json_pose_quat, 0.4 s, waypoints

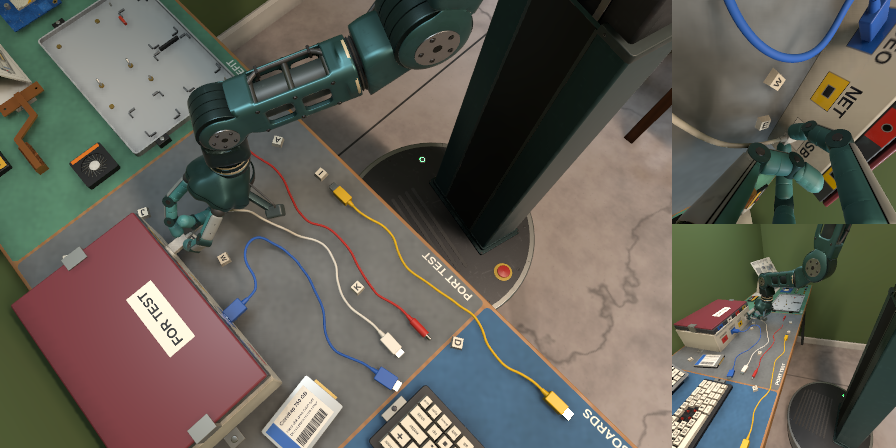R 530 -50 842, 72 14 -68, 67 13 73, 24, tips 0 30 106, 13 7 150, -14 8 151. Base. Camera 444 300 1594, -15 -31 -94, -87 50 -3
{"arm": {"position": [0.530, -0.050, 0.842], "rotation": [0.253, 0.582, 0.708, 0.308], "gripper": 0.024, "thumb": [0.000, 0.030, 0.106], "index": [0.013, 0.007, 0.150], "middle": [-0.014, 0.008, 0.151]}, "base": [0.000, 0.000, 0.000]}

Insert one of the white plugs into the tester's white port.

{"arm": {"position": [0.526, -0.051, 0.842], "rotation": [0.253, 0.584, 0.709, 0.306], "gripper": 0.009, "index": [-0.011, -0.006, 0.133], "middle": [0.010, -0.005, 0.135]}, "base": [0.000, 0.000, 0.001]}
